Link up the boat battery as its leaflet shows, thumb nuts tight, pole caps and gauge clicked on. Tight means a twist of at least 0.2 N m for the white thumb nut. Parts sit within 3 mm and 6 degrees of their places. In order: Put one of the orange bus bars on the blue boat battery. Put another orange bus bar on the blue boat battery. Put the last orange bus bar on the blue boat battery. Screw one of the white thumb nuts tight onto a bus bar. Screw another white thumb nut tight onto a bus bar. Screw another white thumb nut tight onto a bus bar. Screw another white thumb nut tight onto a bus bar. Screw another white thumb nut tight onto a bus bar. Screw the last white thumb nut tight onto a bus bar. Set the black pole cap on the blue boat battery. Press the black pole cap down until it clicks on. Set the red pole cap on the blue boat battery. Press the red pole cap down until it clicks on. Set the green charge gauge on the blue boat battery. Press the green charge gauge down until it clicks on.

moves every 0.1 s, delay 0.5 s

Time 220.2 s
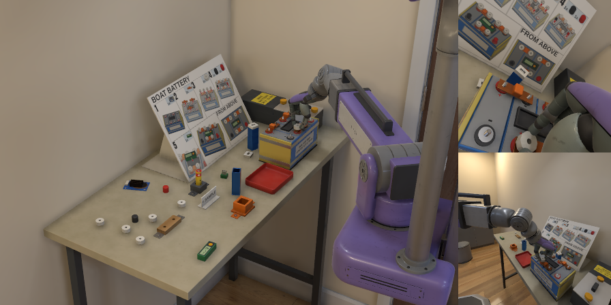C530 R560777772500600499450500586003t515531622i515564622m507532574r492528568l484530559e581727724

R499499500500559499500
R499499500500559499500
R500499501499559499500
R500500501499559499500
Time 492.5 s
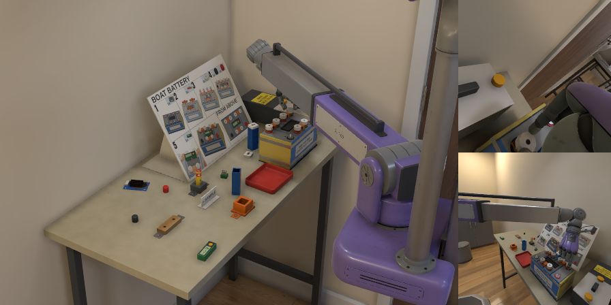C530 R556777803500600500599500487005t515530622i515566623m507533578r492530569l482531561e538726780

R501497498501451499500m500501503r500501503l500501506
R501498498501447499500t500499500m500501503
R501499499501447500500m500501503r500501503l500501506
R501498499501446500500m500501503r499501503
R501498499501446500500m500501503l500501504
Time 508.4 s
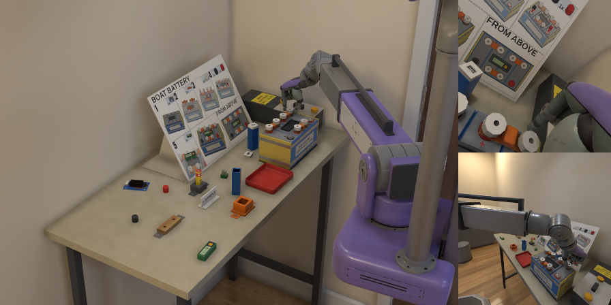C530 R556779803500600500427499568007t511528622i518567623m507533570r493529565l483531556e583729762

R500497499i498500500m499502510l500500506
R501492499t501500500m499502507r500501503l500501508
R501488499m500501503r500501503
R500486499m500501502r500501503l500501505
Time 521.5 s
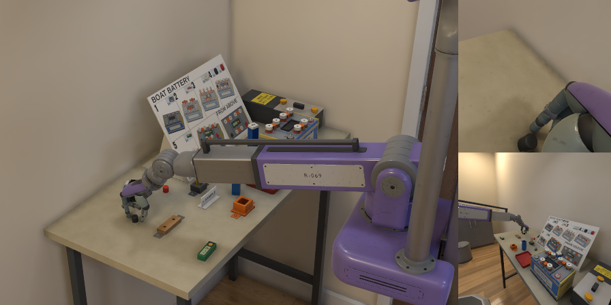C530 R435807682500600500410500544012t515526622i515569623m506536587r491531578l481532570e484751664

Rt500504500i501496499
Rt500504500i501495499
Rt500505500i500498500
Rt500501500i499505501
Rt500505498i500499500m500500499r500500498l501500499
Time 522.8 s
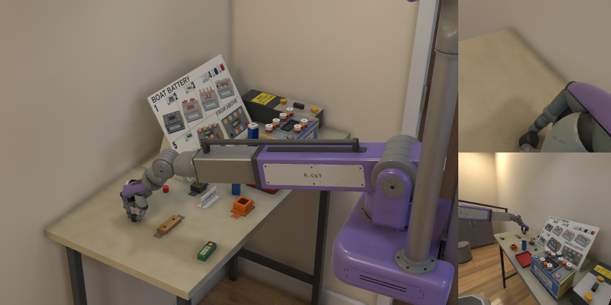C530 R435806682500600500410500544000t515536621i516564622m506534583r492530575l483531566e484751665

Rm500499496r500499496l500500497
Rm500499496r500499496
hold
Rm500500497r500500497l500500499
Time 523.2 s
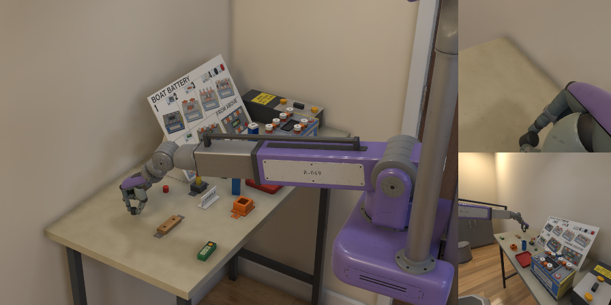C530 R435799682500600500410500544000t515536621i516564622m507533578r492529570l484531561e484745664

R504494502
R508484505
R517477511500502500500m500501498r500501498
R528476519500505500500
R538478526500508500500
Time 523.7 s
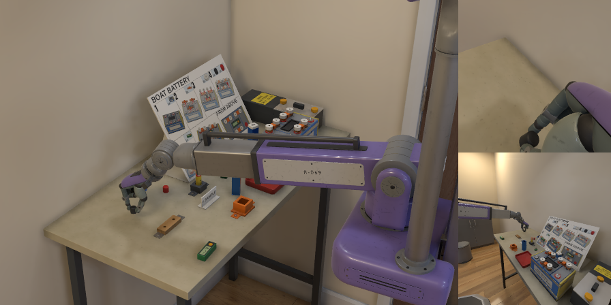C530 R435799682500600500410500544000t515536621i516564622m507532573r492528566l483531557e484745664

R544482530500511501500
R549486532500514500500
R549490532500516500500
R549491533501517500500t503512495
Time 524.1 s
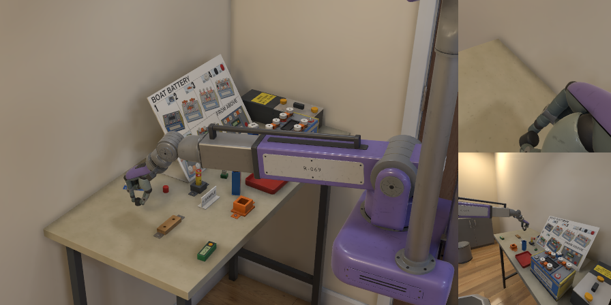C530 R442791687500600500412500547000t515536621i516564622m507533571r492529564l483531557e491738667

R550492533501519499500
R549492533500520499500
R548492533500520499500
R549492533501521499500
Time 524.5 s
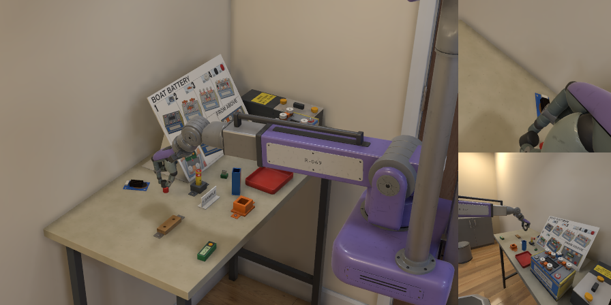C530 R461785700499600500423500563000t515536621i516564622m507533570r492529564l483531557e508733673

R548493533501521499500
R549492533501522500500
R548492533501522500500
R549493533501521499500
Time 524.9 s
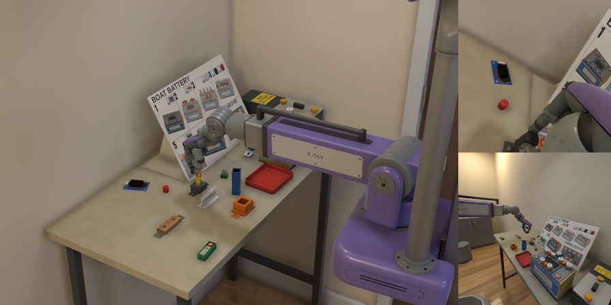C530 R483782714499600500444500583000t516536621i516564622m507533570r492529564l483531557e522730679

R548493533501520499500
R548492533501520499500
R549492533501519499500
R549492534501517499500
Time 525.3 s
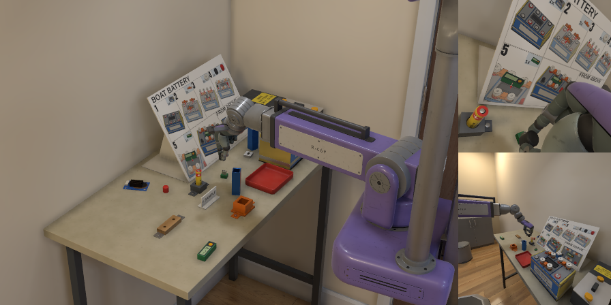C530 R504779728499600500473499596000t516536621i516564622m507533570r492529564l483531557e534728685

R549492534500516499500
R547493532500514499500
R542495529501511499500
R534498523501508499500
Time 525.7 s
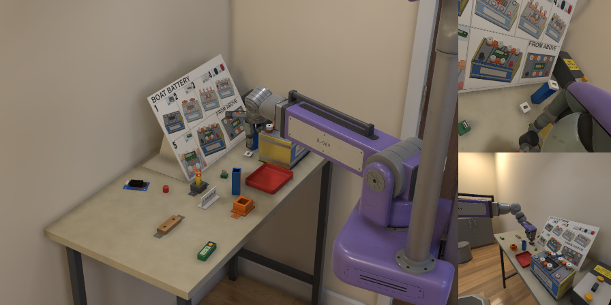C530 R525775742499600501502499600000t516536621i516564622m507533570r492529564l483531557e544725694

R526501518501505499500
R517504512500503499500
R510506507
R505505503
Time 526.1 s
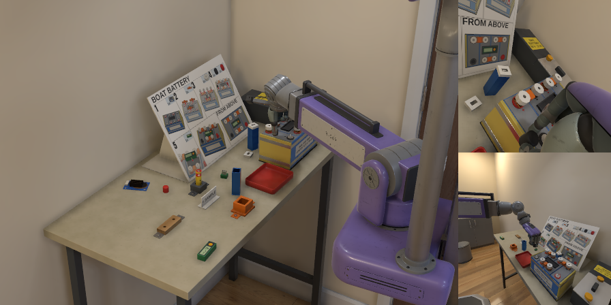C530 R545773756500600501522499598000t516536621i516564622m507533570r492529564l483531557e555723706

hold
hold
hold
hold
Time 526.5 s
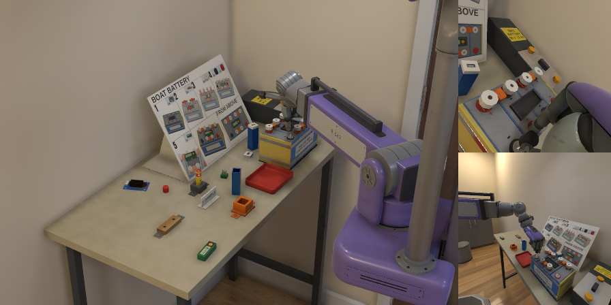C530 R553774761501600501527499596000t516536621i516564622m507533570r492529564l483531557e560725711

hold
R500500499
R499500499
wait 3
R501501499502500499500
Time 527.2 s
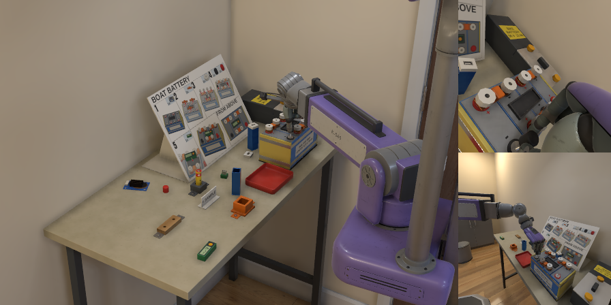C530 R554775762501600501527499596000t516536621i516564622m507533570r492529564l483531557e560725711

R501503498503500498500
R501504498
R501505500501500500500
R501507500
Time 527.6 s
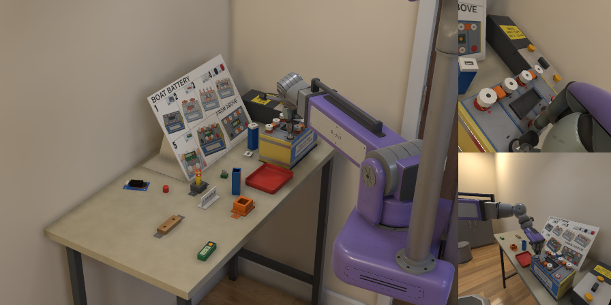C530 R553775761501600501527499596000t516536621i516564622m507533570r492529564l483531557e560725711

R501507500t501512496
R500506500
R500504500
R500502500
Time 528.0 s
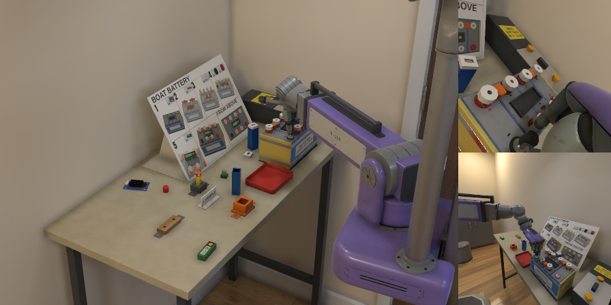C530 R554777761503600504527495596000t516536621i516564622m507533570r492529564l483531557e560728709

hold
hold
Rt501506498i501494499
Rt501500500i500501500r500500501
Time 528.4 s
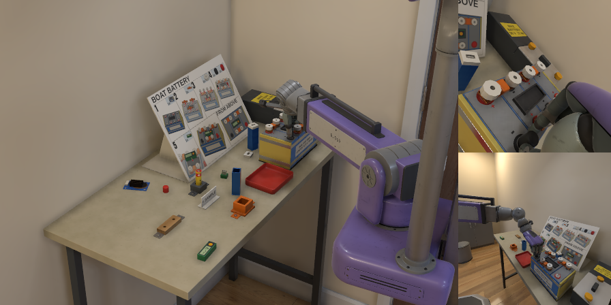C530 R554780761503600504527495596000t516536621i516564622m507533570r492529564l483531557e560730709

Rt500499500r500499500
Rt500499500r500500499
Rt500499500i500501500r500500499
Rt500499500
Rt500497500i500504500
Rt500497500i500503500
Rt500496500i500502500m500500503r500500503l500500502
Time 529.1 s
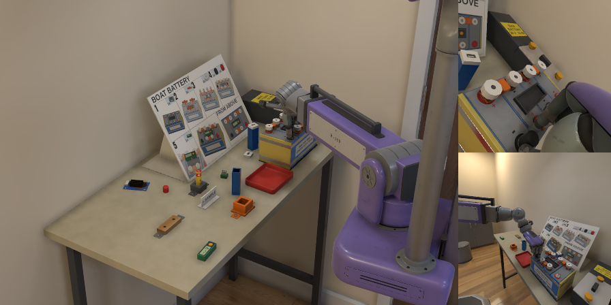C530 R554780761502600504527495596000t516534622i516565623m507533570r492528565l483531557e560730709

Rt500495500m500500506r499501505l500500505
R500496499m500502511r499501505l500501510
R500491499t500497500i499500500m500502507l500501507
R500488498m500501504r499502505
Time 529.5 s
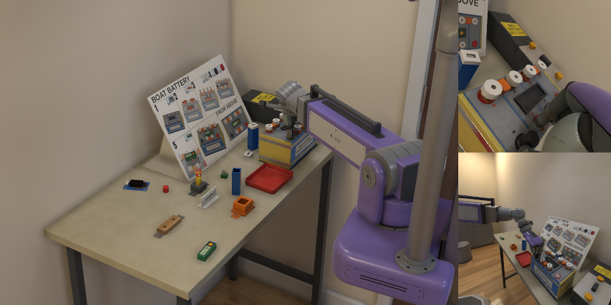C530 R554780761502600504527495596003t515532622i516568623m507533570r493528564l483531557e560730709

R500488494499500501500m500501503r499502505l500501502
R499492490498500501500r500501503l500501502
R498496486497500502500m500501503r500501503l500501502
R498500488497500502500m500501503r500500502l500501502
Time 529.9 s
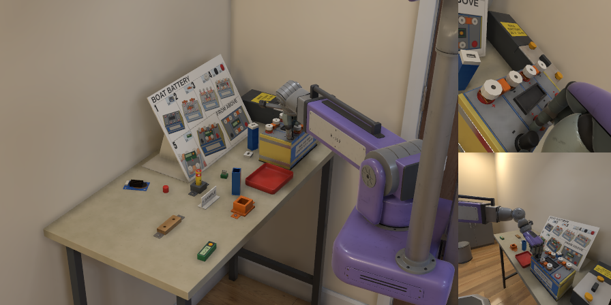C530 R554779761502600504527495596009t515527622i516569623m507533578r492529570l483531563e560729709

R499502494m499501503r500500502l500500505
R500504498m499501503l500500504
R500505499r500500501l500500502
R500507499m500501502l500500501
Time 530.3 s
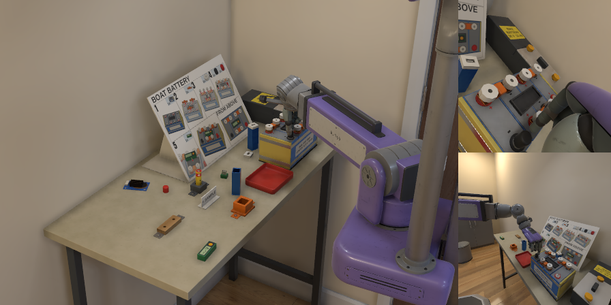C530 R553775758501600502527497596011t515527622i515569623m507535582r491531575l482532566e560725706

R500510499
R500512498
R499513498
R500514499
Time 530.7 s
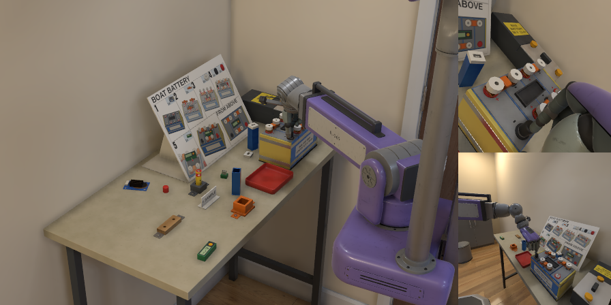C530 R553776755500600501527500596011t515527622i515569623m506536585r491531578l482532570e560726705

hold
hold
R500506501
R501498503i501498500
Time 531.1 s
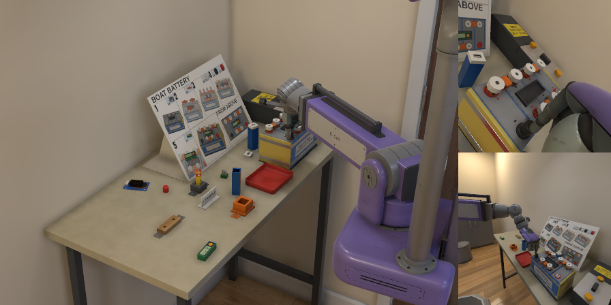C530 R552776755500600503527497596012t515527622i515570623m506537587r491531578l482532570e560727704

R501493503
R500489501
R500489500
R500491500i500501500
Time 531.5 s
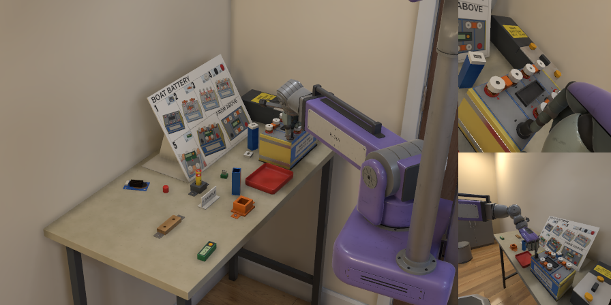C530 R552776755500600504527497596012t515527622i515570623m506537587r491531578l482532570e560727704

hold
Ri499501500
hold
hold
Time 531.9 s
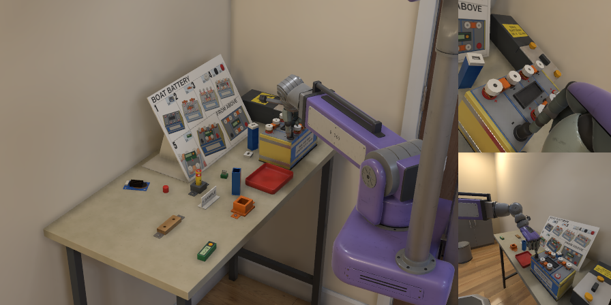C530 R552773756500600501527499596011t515526622i516568623m506537587r491531578l482532570e560723705

R492495496
R481492492
R468496486500497500500
R459503483500495500500
R452507480500493500500
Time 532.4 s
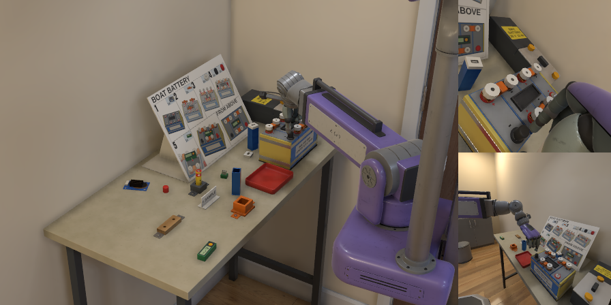C530 R552772756500600500527500596012t515526622i515569623m506537587r491531578l482532570e560722706

R449509479500491500500
R447510478499490500500
R447510478499489501500
R448510479500488501500
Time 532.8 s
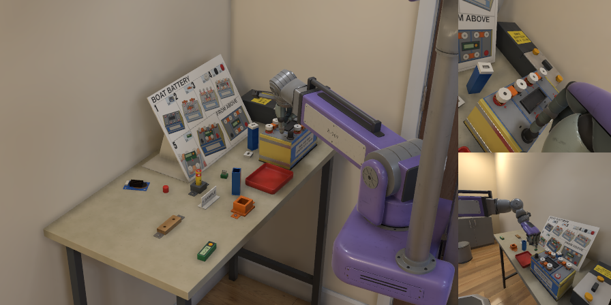C530 R542770751500600500524500597012t515526622i515569623m506537587r491531578l482532570e550721701

R448510479500488501500
R447510478500487501500
R447509478499487501500
R448510479499488501500
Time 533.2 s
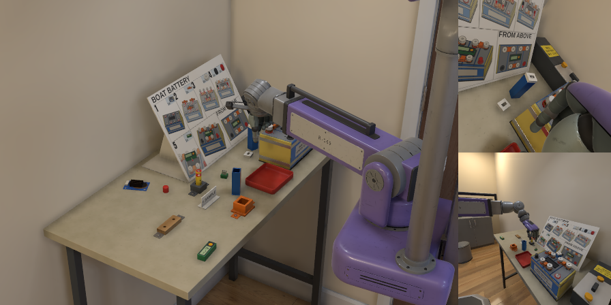C530 R519774742501600500511500599012t515526622i515569623m506537587r491531578l482532570e534725695

R448511479500488501500
R447513479500489501500
R450515480500490501500
R456517482499492501500
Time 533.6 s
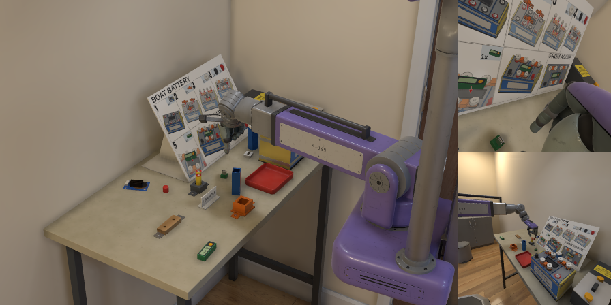C530 R496779733501600501493500600012t515526622i515569623m506537587r491531578l482532570e519728688

R464519485499494501500
R475519490500496501500
R486518494500497500500
R493513497
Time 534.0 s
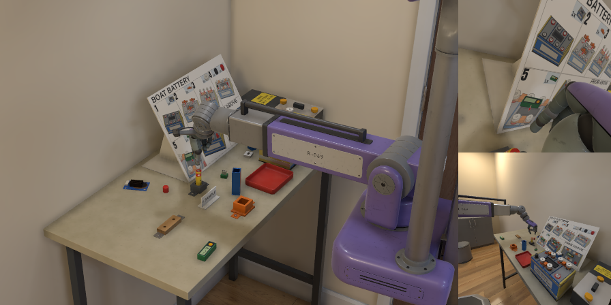C530 R473785724501600501476500597012t515526622i515569623m506537587r491531578l482532570e502734683

R497509499
hold
hold
hold
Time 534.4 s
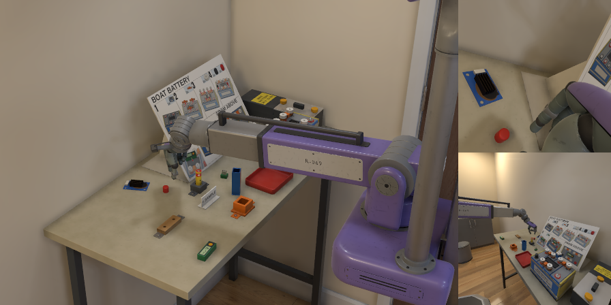C530 R459793718501600500468500595012t515526622i515569623m506537587r491531578l482532570e492741680

hold
hold
R502499501
hold
